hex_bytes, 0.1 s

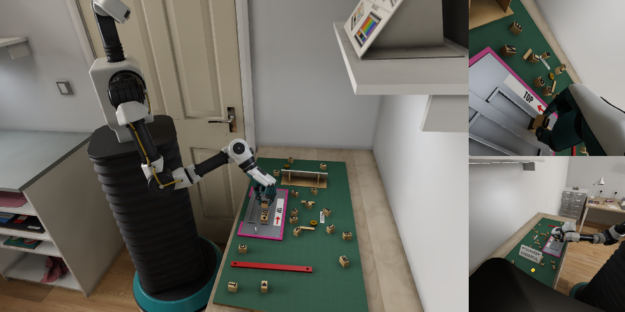R 53 715 826, -10 94 -33, 95 -1 -30, 10, tips 16 30 124, 15 64 125, 7 45 63, -10 43 56, -22 42 51. Base. Camera 789, -4 52 85, 100 9 0

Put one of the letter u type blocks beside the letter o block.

7FA80580B80680180EFFF800800800800800800800800800800800800800800800800800800
